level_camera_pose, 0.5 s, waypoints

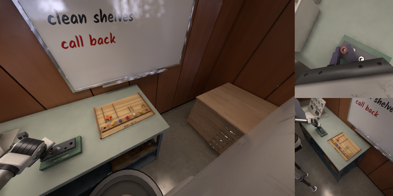R -545 557 185, -53 82 21, 38 0 93, 22. Base. Camera 634, 0 68 74, 100 0 0
R364639296447582521538500593022 B500500500

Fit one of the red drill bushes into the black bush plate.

R364640296447582521538501592037
